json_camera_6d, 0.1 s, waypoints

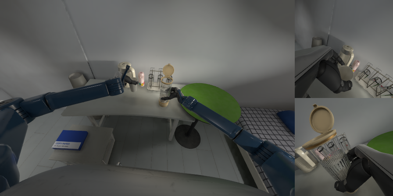R 163 -31 967, -74 10 67, 48 -62 62, 86, tips 21 11 177, 30 118 178, 6 119 178, -17 115 173, -39 117 155. L -117 -135 801, 54 1 84, 73 49 -47, 45, tips 22 -20 176, 22 -112 178, 9 -62 97, -14 -58 86, -31 -57 78. Camera 789, 0 -71 -71
{"right": {"position": [0.163, -0.031, 0.967], "rotation": [-0.478, -0.777, -0.411, 0.477, -0.622, 0.622], "gripper": 0.086, "thumb": [0.021, 0.011, 0.177], "index": [0.030, 0.118, 0.178], "middle": [0.006, 0.119, 0.178], "ring": [-0.017, 0.115, 0.173], "little": [-0.039, 0.117, 0.155]}, "left": {"position": [-0.117, -0.135, 0.801], "rotation": [0.415, -0.874, -0.253, 0.735, 0.485, -0.474], "gripper": 0.045, "thumb": [0.022, -0.020, 0.176], "index": [0.022, -0.112, 0.178], "middle": [0.009, -0.062, 0.097], "ring": [-0.014, -0.058, 0.086], "little": [-0.031, -0.057, 0.078]}}

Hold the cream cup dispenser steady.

{"right": {"position": [0.163, -0.031, 0.967], "rotation": [-0.475, -0.778, -0.412, 0.478, -0.621, 0.621], "gripper": 0.071, "thumb": [0.021, 0.025, 0.177], "index": [0.030, 0.110, 0.177], "middle": [0.006, 0.113, 0.177], "ring": [-0.018, 0.114, 0.173], "little": [-0.039, 0.117, 0.155]}, "left": {"position": [-0.026, -0.182, 0.773], "rotation": [0.408, -0.877, -0.253, 0.743, 0.480, -0.466], "gripper": 0.031, "thumb": [0.022, -0.024, 0.176], "index": [0.022, -0.108, 0.177], "middle": [0.009, -0.062, 0.097], "ring": [-0.015, -0.058, 0.086], "little": [-0.030, -0.056, 0.079]}}
